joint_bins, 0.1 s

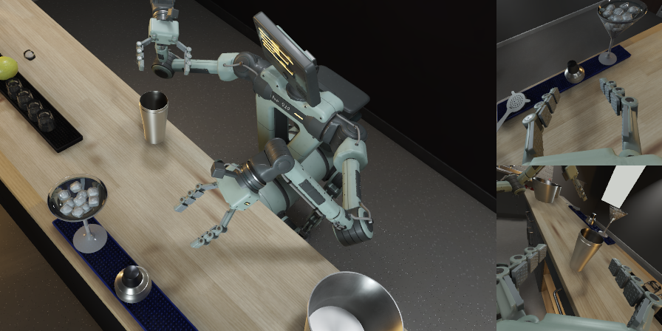R joints 37 58 31 125 -68 90 -6, 411 -260 158, 59 75 -30, 80 -58 13, 116. L joints 98 36 -49 84 -109 92 24, 697 170 177, 70 -27 -66, -32 -95 4, 81. Torso joints 280. Camera 1031 506 998, -52 -35 -78, -69 71 14

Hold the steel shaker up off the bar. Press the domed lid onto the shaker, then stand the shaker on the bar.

123 119 127 122 129 128 118 255 133 115 120 106 122 130 126 164 128
